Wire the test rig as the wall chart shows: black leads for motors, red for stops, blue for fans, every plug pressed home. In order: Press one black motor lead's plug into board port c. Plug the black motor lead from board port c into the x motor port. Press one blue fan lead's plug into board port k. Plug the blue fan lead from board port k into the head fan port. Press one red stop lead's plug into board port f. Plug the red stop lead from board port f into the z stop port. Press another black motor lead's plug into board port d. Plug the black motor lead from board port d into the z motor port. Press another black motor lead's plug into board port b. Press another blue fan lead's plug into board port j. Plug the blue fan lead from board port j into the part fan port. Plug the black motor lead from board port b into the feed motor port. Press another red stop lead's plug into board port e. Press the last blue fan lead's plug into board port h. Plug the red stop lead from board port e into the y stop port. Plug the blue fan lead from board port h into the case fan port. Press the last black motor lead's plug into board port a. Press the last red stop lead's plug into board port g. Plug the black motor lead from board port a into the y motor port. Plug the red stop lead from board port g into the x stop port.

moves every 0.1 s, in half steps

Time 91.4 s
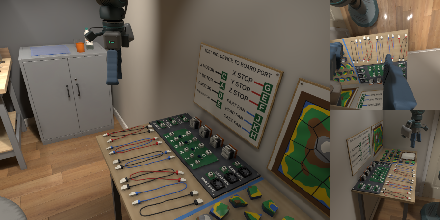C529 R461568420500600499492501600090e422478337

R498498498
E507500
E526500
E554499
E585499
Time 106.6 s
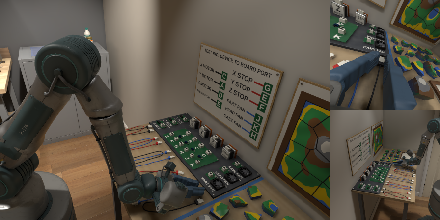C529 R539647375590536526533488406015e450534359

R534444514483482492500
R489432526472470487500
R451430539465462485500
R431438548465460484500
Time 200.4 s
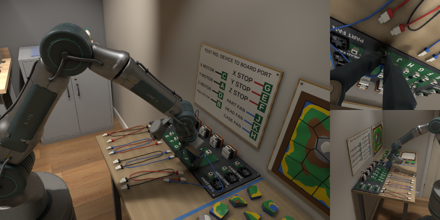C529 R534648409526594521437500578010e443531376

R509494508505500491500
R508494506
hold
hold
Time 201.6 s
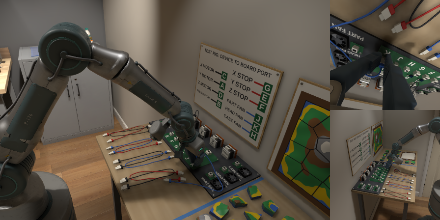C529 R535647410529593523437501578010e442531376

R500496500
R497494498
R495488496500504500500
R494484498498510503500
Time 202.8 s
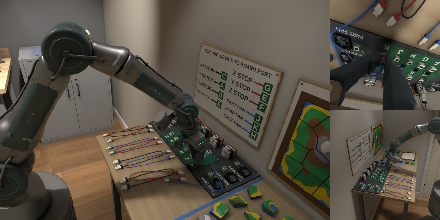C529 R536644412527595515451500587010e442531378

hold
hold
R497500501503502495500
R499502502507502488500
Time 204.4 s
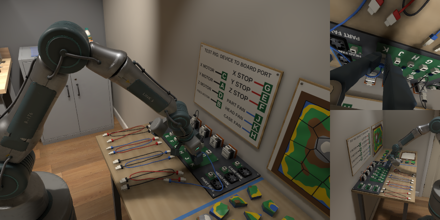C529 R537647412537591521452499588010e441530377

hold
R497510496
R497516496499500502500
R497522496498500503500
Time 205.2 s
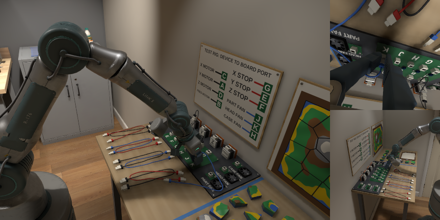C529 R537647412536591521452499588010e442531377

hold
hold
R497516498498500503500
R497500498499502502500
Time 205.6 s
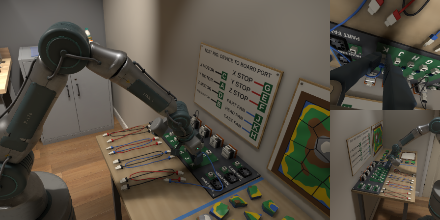C529 R537647412536591520452499588010e442531377

R497500498501508503500
R498504499503512504500
R498508499
R498512499502502501500
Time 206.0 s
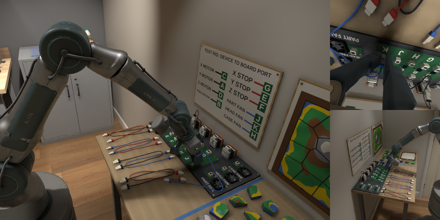C529 R537647412536591520457498590010e442530377

R498516499502492501500
R499516497499484502500
R499518497499490502500
R498518499499502502500
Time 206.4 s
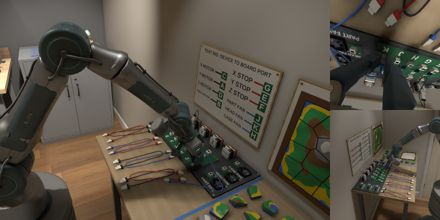C529 R537647412535591523451497587010e442531377

R498516499
R498518499498502503500
R498524499497500505500
R498530499497500505500
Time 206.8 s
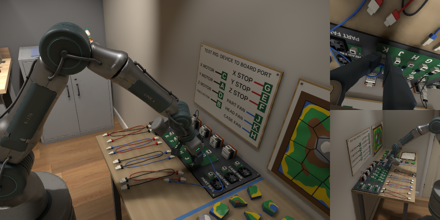C529 R537647412534591521453497588010e442531377

R498534499
R498536499
R498536499497500505500
hold
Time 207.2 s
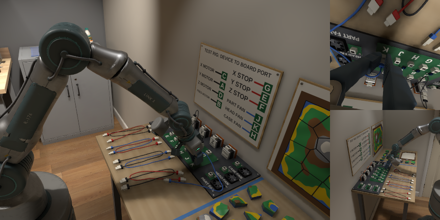C529 R537647412534591521453498588010e443531377

hold
R498518499
R497502498499500502500
R497498498
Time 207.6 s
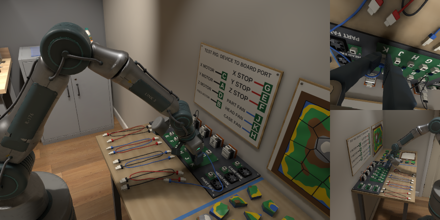C529 R537647412534592521453498588010e442531377

R497498498500502500510
R497498498500502500505
R497498498500500500500
hold
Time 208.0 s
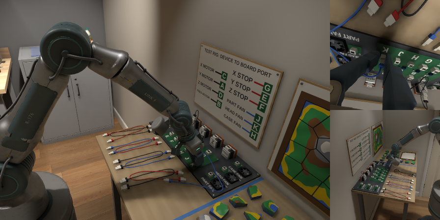C529 R537647412534592521453497588015e442531377

R498496499
R497492498
R496490500
R497492498
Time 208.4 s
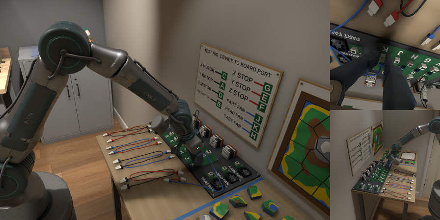C529 R536646412534592521453497588015e441530377

hold
R499498497500500500485
hold
hold
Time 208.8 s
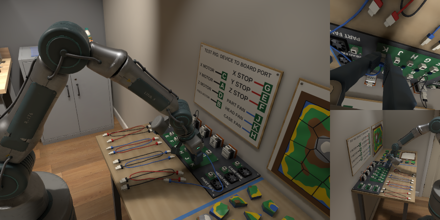C529 R536646412533592521453497588011e441530377

hold
hold
hold
R498506499
R498514499499500502500
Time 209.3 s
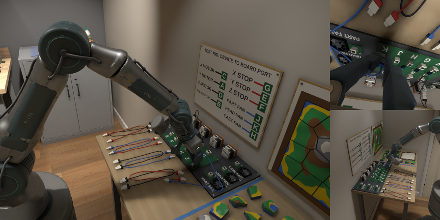C529 R536646412534592521453497588010e441530377

R498520499498500503500
R498526499
R498526499498500503500
R498526499
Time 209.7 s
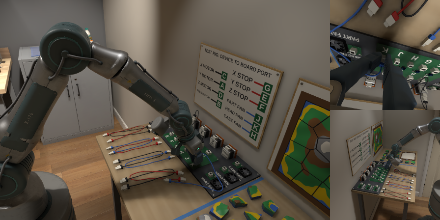C529 R536648412533592520453498588010e442531377

hold
hold
hold
R497510498
R497498498
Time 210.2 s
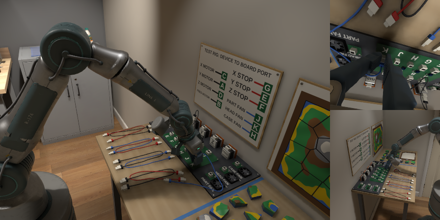C529 R536648412533592520453498588010e442531377

R497496498
R497496498500500500510
R497496498501500498505
hold
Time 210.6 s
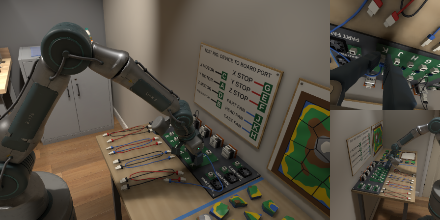C529 R536648412532593520453498588015e442531377

hold
hold
R498496499
R496494500
hold
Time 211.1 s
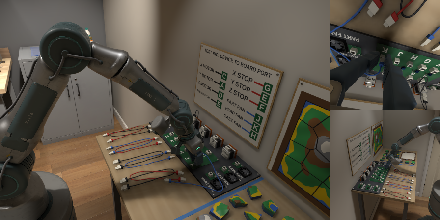C529 R536647412532592520453498588015e442530377

hold
R499500497
R499498497500500500485
hold
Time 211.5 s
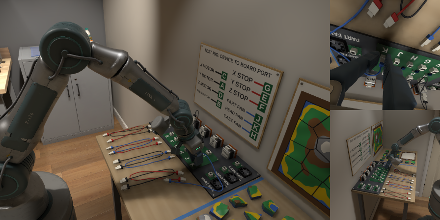C529 R536647412532593520453498588015e442530377

hold
R498498499
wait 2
R498500499
R498504499
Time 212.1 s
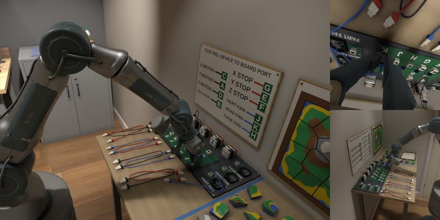C529 R536647412532592520453498588009e442530377

R498510499499500502500
R498518499498500503500
R498522499
R498522499
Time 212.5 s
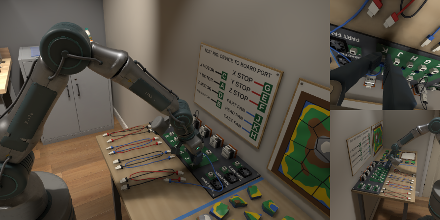C529 R536647412532593519453498588009e442531377

R498524499
hold
hold
hold
R497510498
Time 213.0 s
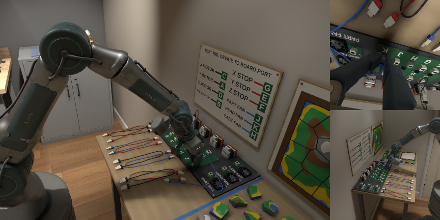C529 R536647412533592520453498588009e442531377

R497498498
R497494498499500502500
R497494498500500500510
R497492498501500498506
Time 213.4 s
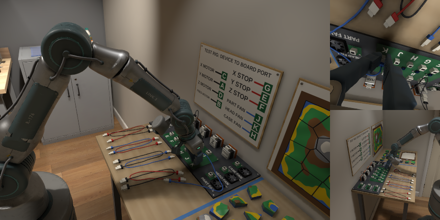C529 R536647412531593519453498588009e442531377

hold
hold
hold
R497496501
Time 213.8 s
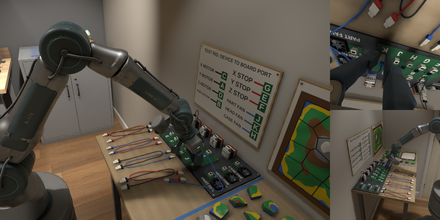C529 R536647412532593520453498588015e442530377

R496494502
R496494502
hold
hold
hold
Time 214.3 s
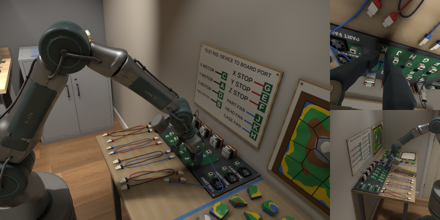C529 R536646412532593519453498588015e441530377

R498488499e503494502
R498474499e503478502
R498456499e503464502
R498446499e500456500
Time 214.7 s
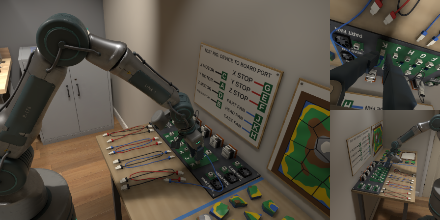C529 R536640412532593519453498588015e441526377

R498444499e500456500
R498448499e502458501
R498456499e503460502
R498458499e503460502
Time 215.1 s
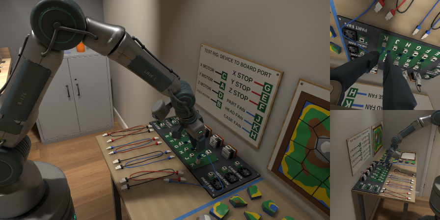C529 R536630413532593519453498588015e440516377

R497458498e503460502
R497460498e505460503
R498472499e510468503
hold
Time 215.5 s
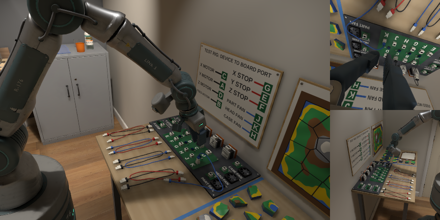C529 R536624412532593519453498588015e441508377

hold
hold
hold
hold
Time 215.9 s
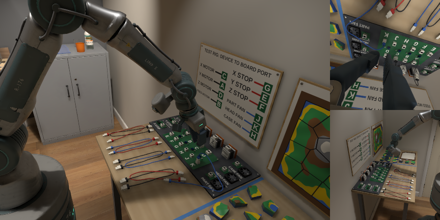C529 R536624413532593519453498588015e441508377

R495492497498502503513
R494486494499504509500
R487484490499506522500
R481488485498508536500
